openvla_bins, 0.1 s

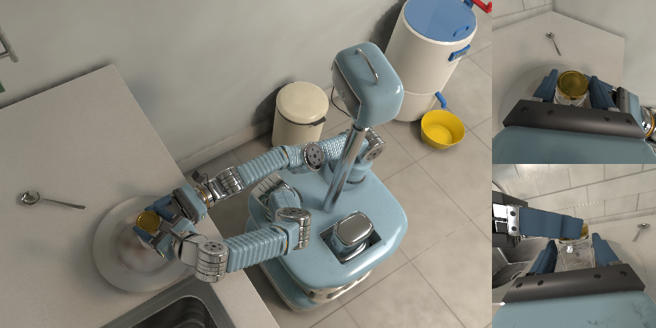R -226 148 1196, -81 43 -40, -58 -71 41, 67. L -239 142 1158, -73 -31 60, 62 -66 42, 60. Camera 2098, 2 -52 -85

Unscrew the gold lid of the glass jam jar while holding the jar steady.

128 128 128 128 128 128 153 128 128 128 128 115 108 125
